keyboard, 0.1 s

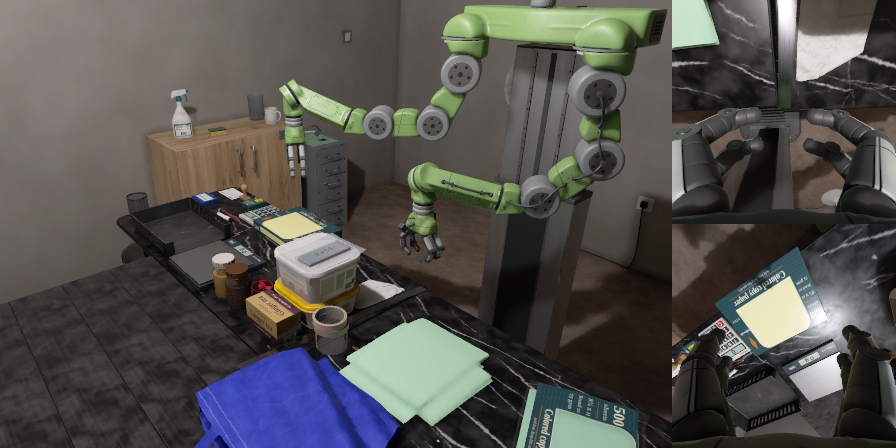R -145 580 1707, 0 100 0, 15 0 -99, 126, tips 18 -74 147, 18 74 147, -18 74 147, -18 -74 147. L 245 747 1349, 0 100 0, -58 0 82, 44, tips 18 30 131, 18 -30 131, -18 -30 131, -18 30 131. Camera 867, 0 43 91, 100 1 0

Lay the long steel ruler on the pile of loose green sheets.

R> f9 L> f9
